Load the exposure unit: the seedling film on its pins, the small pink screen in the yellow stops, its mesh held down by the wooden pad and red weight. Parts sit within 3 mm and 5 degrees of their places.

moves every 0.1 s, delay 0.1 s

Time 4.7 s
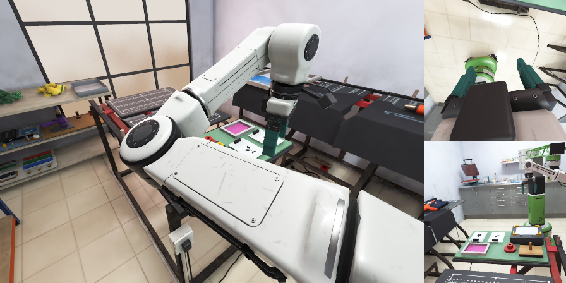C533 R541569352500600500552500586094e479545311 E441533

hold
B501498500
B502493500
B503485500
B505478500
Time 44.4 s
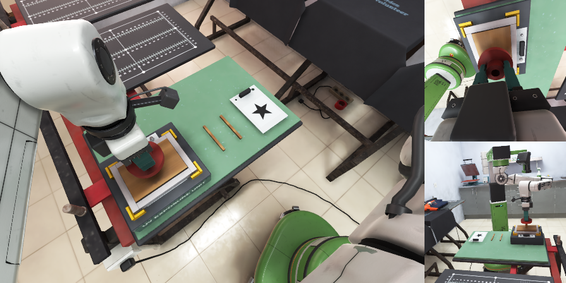C563 R464591287500600500440500580038e474537205 E444563

R500513500
R500515500
R500515500
R501514500
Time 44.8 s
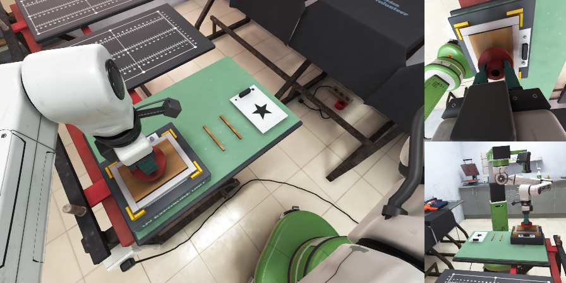C563 R464598287500600500440500580038e475542205 E444563

R501509500e501503500
R501505500e500500500
R500501500
hold
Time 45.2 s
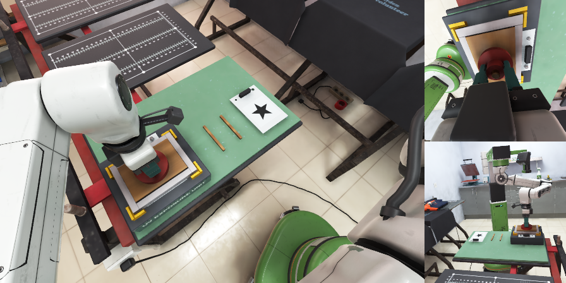C563 R464602287500600500440500580038e476543205 E444563

hold
R500501500500500500514
hold
hold
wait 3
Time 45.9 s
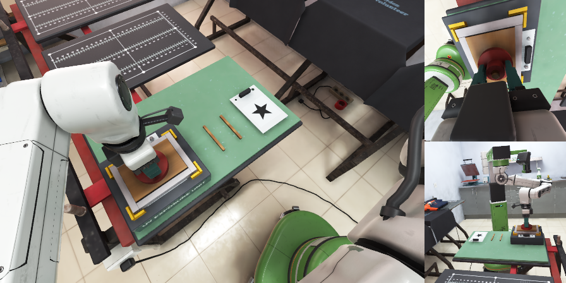C563 R464602287500600500440500580052e476543205 E444563

R500497500
R500491500
R501481500
R501471500
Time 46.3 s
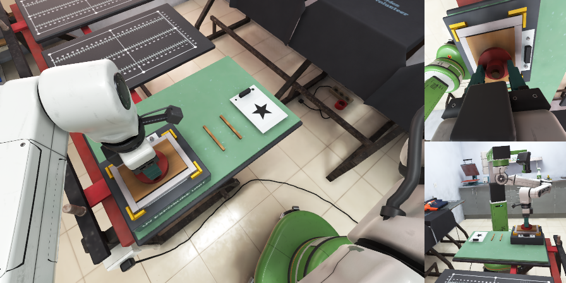C563 R464599287500600500440500580052e475541205 E444563

R501461501500500500528e494477502
R504455504e493480504
R507455505e493489508
R509459506e492494512
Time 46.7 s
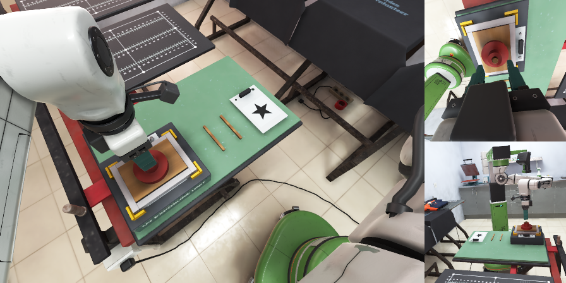C563 R466580288500600500440500580052e473534207 E444563

R507467506e492498513
R505478504e494503511
R503489502e497504506
R501496500e499503503
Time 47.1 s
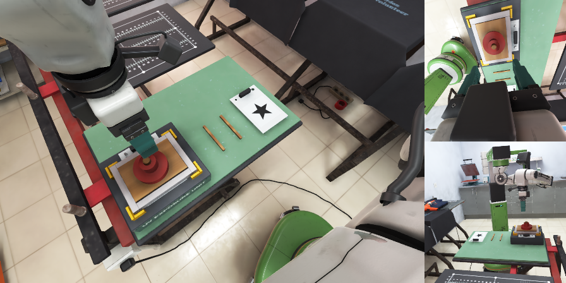C563 R468569290500600500440500580080e470534211 E444563

Re500501501
hold
hold
hold
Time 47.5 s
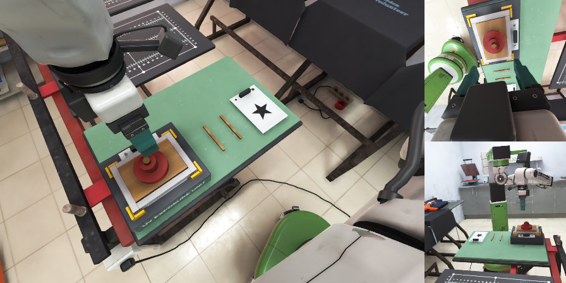C563 R468570290500600500440500580080e470534211 E444563

hold
hold
hold
hold
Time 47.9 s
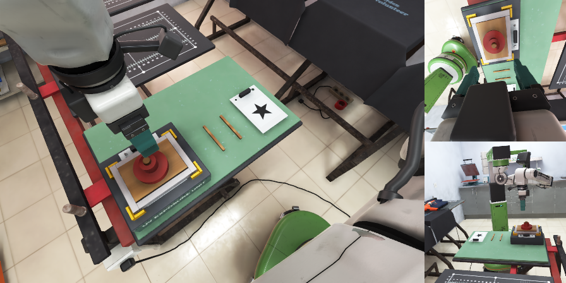C563 R468570290500600500440500580080e470534211 E444563

hold
hold
hold
hold
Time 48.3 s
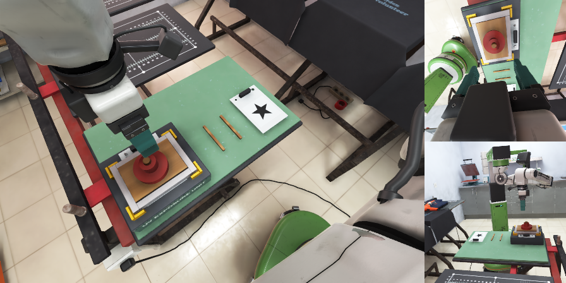C563 R468570290500600500440500580080e470534211 E444563

done
